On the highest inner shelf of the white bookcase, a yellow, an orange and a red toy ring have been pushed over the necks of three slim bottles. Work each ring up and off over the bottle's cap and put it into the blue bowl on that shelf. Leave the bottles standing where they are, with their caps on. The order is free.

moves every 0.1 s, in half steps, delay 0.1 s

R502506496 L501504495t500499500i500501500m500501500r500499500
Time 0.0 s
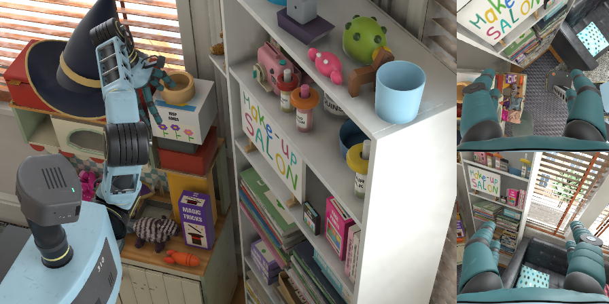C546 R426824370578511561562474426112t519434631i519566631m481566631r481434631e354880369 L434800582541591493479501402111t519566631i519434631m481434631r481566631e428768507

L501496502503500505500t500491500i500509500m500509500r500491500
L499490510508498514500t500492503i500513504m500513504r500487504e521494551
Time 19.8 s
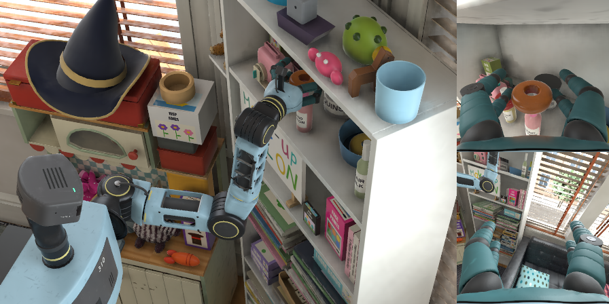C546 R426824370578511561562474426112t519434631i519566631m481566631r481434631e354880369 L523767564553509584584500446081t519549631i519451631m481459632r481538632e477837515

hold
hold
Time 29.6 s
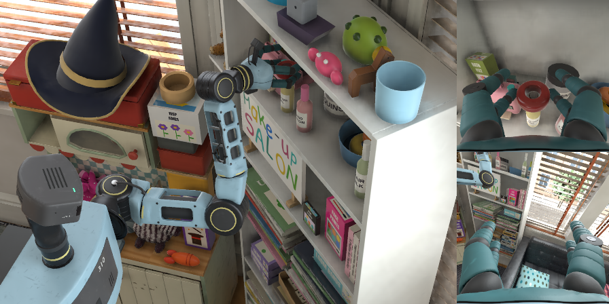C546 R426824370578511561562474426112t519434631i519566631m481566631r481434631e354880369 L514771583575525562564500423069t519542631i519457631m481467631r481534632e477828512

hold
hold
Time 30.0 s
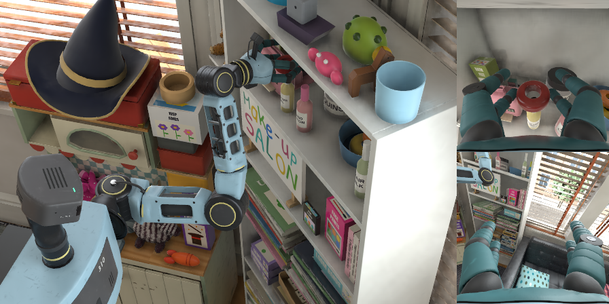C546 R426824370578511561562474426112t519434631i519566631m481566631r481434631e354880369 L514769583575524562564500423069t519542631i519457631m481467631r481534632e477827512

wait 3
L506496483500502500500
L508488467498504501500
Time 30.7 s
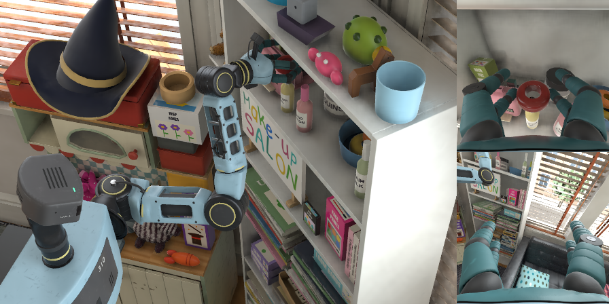C546 R426824370578511561562474426112t519434631i519566631m481566631r481434631e354880369 L514768580575524561563500422069t519542631i519457631m481467631r481534632e476826511

L524476400499512503500
L531482387499514503500
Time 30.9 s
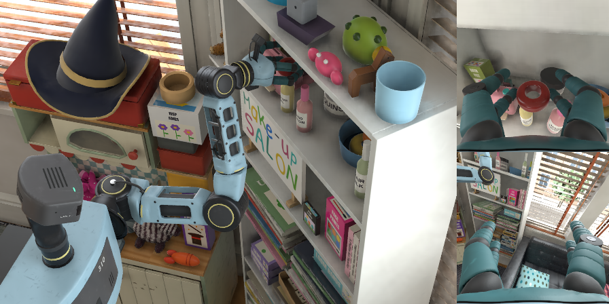C546 R426824370578511561562474426112t519434631i519566631m481566631r481434631e354880369 L516765574577525559561500420069t519542631i519457631m481467631r481534632e475824508

L538498383499516503500
L544514386498518504500
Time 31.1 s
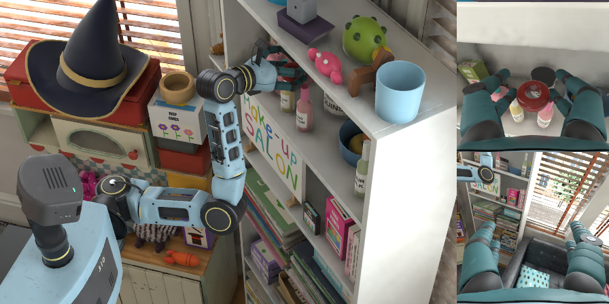C546 R426824370578511561562474426112t519434631i519566631m481566631r481434631e354880369 L518764565579526556558500418069t519542631i519457631m481467631r481534632e474824504

L553534397498520504500
L560550409498520504500e496520486
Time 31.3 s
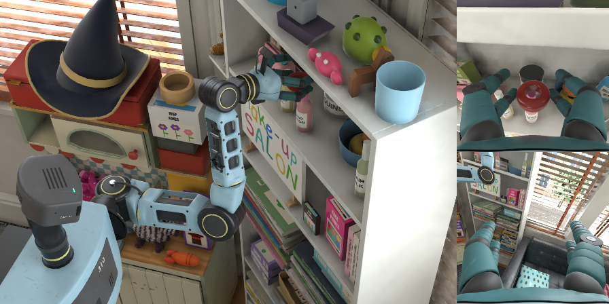C546 R426824370578511561562474426112t519434631i519566631m481566631r481434631e354880369 L521765557581527552554500416069t519542631i519457631m481467631r481534632e473826501

L569564424496520505500e497530488
Re498496497 L576572439497520506500e501532497
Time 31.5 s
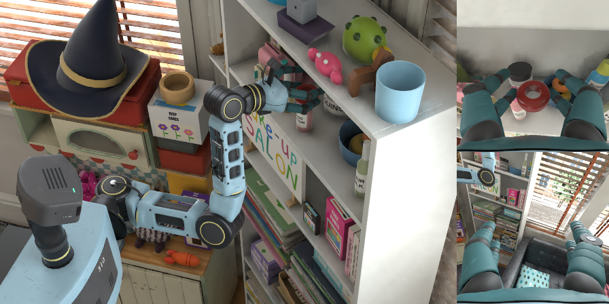C546 R426824370578511561562474426112t519434631i519566631m481566631r481434631e354880369 L527770548584528546548500412069t519542631i519457631m481467631r481534632e472830499

L580576455495520508500
L582574466496518509500
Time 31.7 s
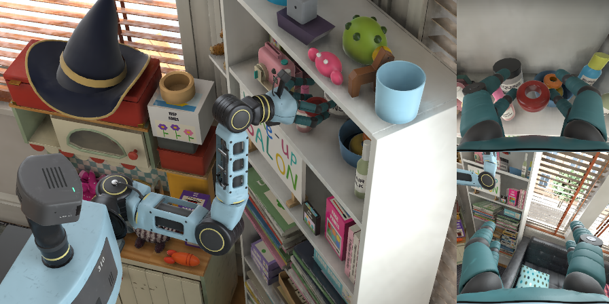C546 R426824370578511561562474426112t519434631i519566631m481566631r481434631e354880370 L532774545586530542544500410069t519542631i519457631m481467631r481534632e472833497

L584568473496518509500
L586564480496516509500
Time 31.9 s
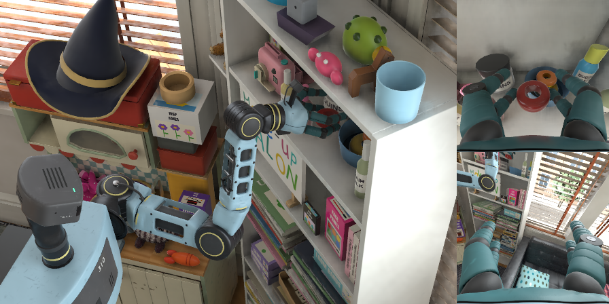C546 R426824370578511561562474426112t519434631i519566631m481566631r481434631e354880369 L538780543587532538540500408069t519542631i519457631m481467631r481534632e472836497

L575554486498514508500
L563544488497512506500
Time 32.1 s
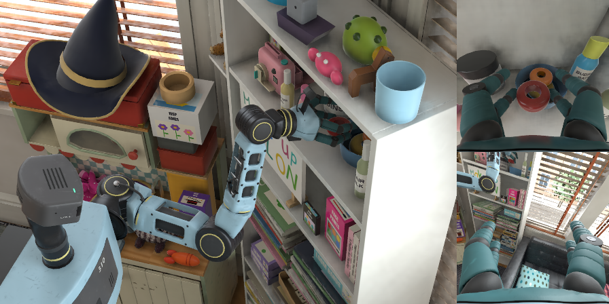C546 R426824370578511561562474426112t519434631i519566631m481566631r481434631e354880369 L545785541587535534536500407069t519542631i519457631m481467631r481534632e472837498

L546532491
L531522493499506503500
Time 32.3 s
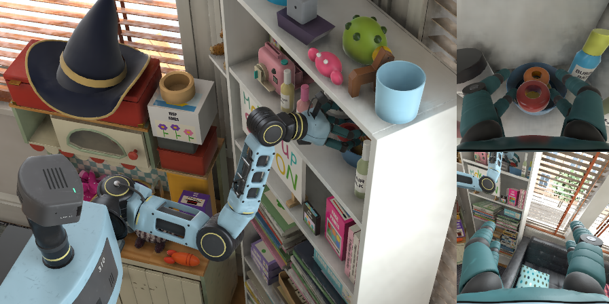C546 R426824370578511561562474426112t519434631i519566631m481566631r481434631e354880369 L550788541588537531533500406069t519542631i519457631m481467631r481534632e472837498

L518512494
hold
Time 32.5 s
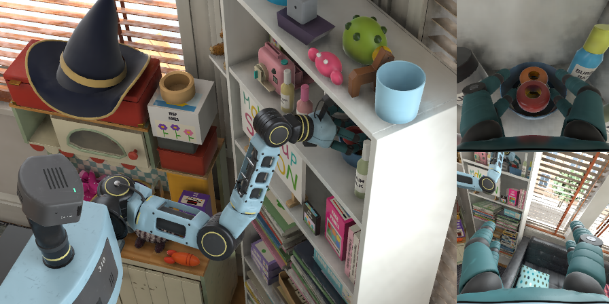C546 R426824370578511561562474426112t519434631i519566631m481566631r481434631e354880369 L552790540588537529532500405069t519542631i519457631m481467631r481534632e472837499

hold
L505504497
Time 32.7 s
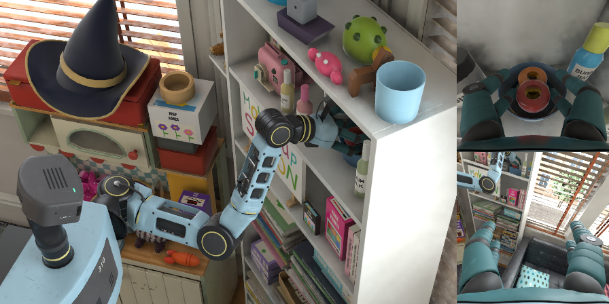C546 R426824370578511561562474426112t519434631i519566631m481566631r481434631e354880369 L552790540588537529531500405069t519542631i519457631m481467631r481534632e472837499

hold
hold
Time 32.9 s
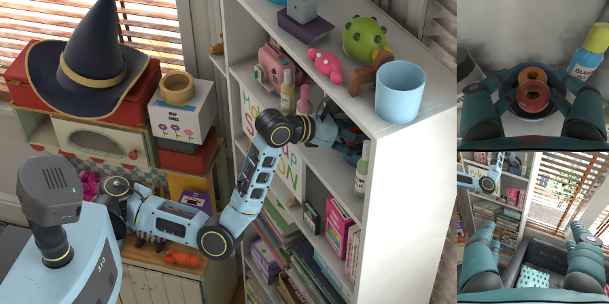C546 R426824370578511561562474426112t519434631i519566631m481566631r481434631e354880369 L552790540588537529531500405069t519542631i519457631m481467631r481534632e472837499

hold
hold
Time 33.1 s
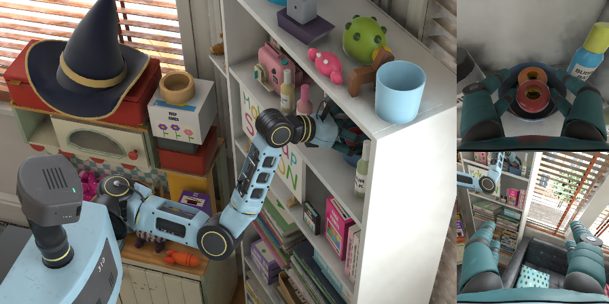C546 R426824370578511561562474426112t519434631i519566631m481566631r481434631e354880369 L552790540588537529531500405069t519542631i519457631m481467631r481534632e472837499

Lm500491500r500510500
Lm500487500r500513500
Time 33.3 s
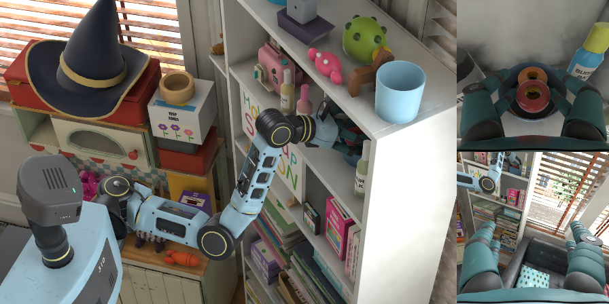C546 R426824370578511561562474426112t519434631i519566631m481566631r481434631e354880369 L552790540588537529531500405069t519542631i519457631m481467631r481534632e472837499

Lm500486500r500514500
Lm500494500r500505500
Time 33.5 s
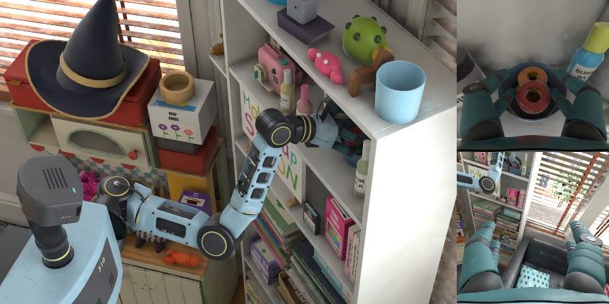C546 R426824370578511561562474426112t519434631i519566631m481566631r481434631e354880369 L552790540588537529531500405069t519542631i519457631m481459632r481542632e472837499

Lm500502500r500497500
Lm500505500
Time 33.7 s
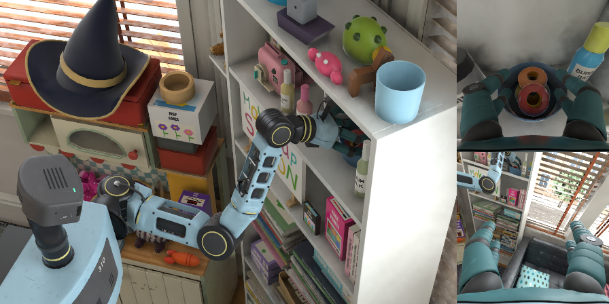C546 R426824370578511561562474426112t519434631i519566631m481566631r481434631e354880369 L552790540588537529531500405069t519542631i519457631m481455631r481546632e472837499

Lr500495499
hold
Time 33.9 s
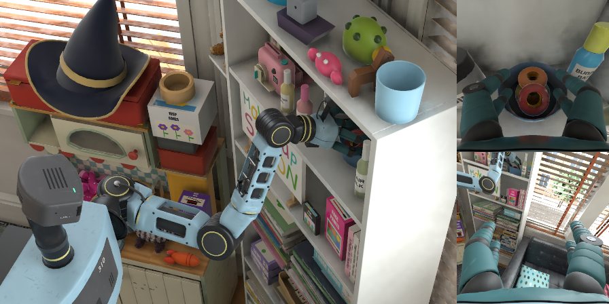C546 R426824370578511561562474426112t519434631i519566631m481566631r481434631e354880369 L552790540588537529531500405069t519542631i519457631m481459631r481541631e472837499

hold
hold
L491494493t500502500i500498500m500496500r500505500
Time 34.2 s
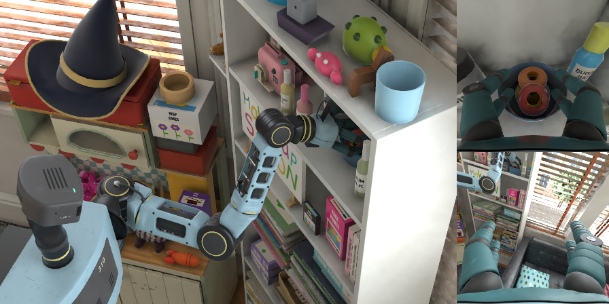C546 R426824370578511561562474426112t519434631i519566631m481566631r481434631e354880369 L552790540588537529531500405069t519542631i519457631m481459631r481540631e472837499

L479486489
L458476483t500502500
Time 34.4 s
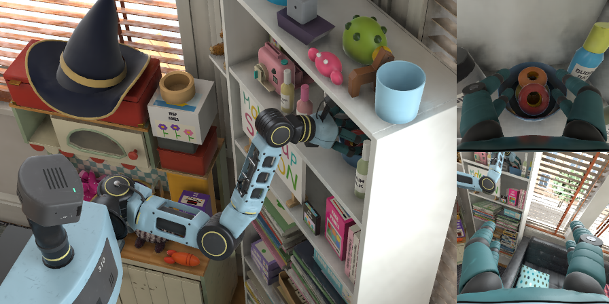C546 R426824370578511561562474426112t519434631i519566631m481566631r481434631e354880369 L551789540588537529531500405071t519544631i519456631m481457632r481543631e472837498

L437468477
L417468470500500500500
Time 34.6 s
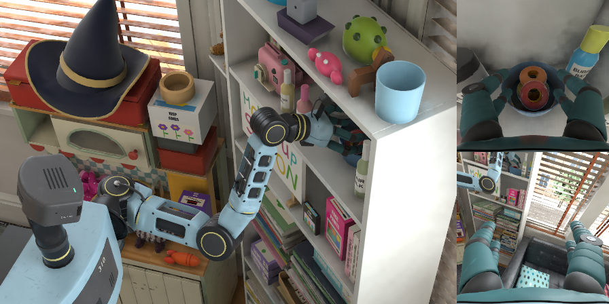C546 R426824370578511561562474426112t519434631i519566631m481566631r481434631e354880369 L547787539588537529531500405072t519544631i519456631m481456631r481544631e472836497

L401470466
L392476459500500500500
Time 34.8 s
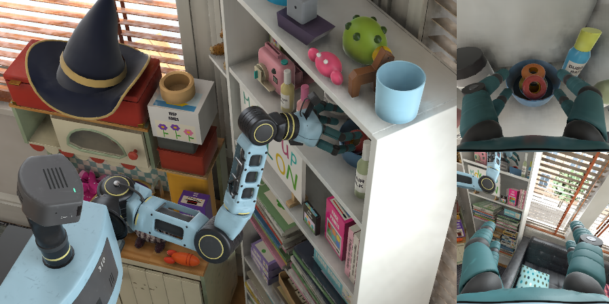C546 R426824370578511561562474426112t519434631i519566631m481566631r481434631e354880369 L537784536589537529531500405072t519545631i519456631m481456631r481544631e471836495

L389480458
L396484457
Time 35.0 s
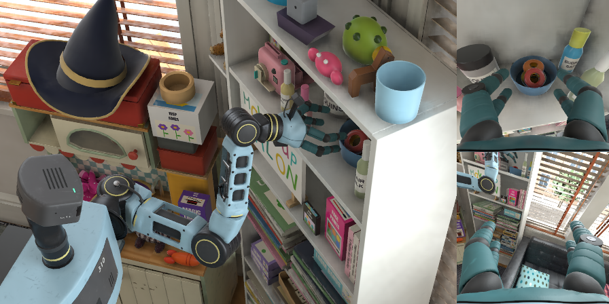C546 R426824370578511561562474426112t519434631i519566631m481566631r481434631e354880369 L530782534589536529531500405073t519545631i519456631m481456631r481544631e469836492

L407486460
L427490467
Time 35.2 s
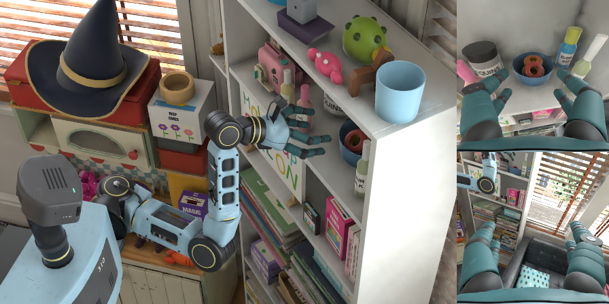C546 R426824370578511561562474426112t519434631i519566631m481566631r481434631e354880369 L522781531589536529531500405073t519545631i519456631m481456631r481545631e468836489

L447494473
L471498482
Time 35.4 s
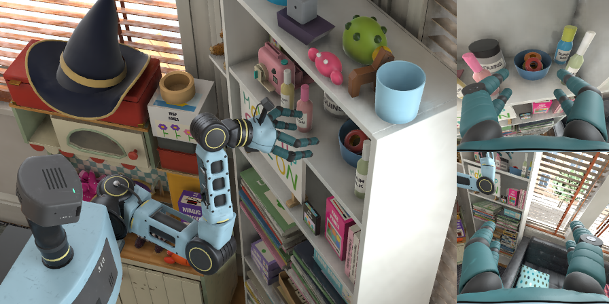C546 R426824370578511561562474426112t519434631i519566631m481566631r481434631e354880369 L516780529589536529531500405073t519545631i519456631m481456631r481545631e467836488

hold
L499502494500500500500
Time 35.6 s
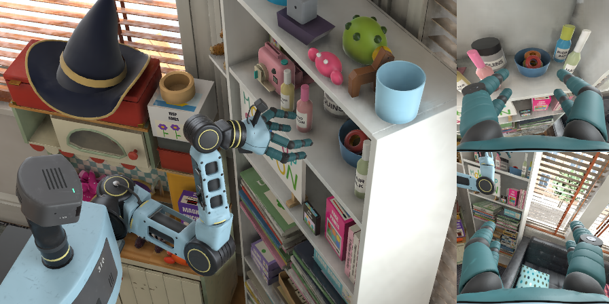C546 R426824370578511561562474426112t519434631i519566631m481566631r481434631e354880369 L515780528589537529531500405073t519545631i519456631m481456631r481545631e466835488

hold
hold
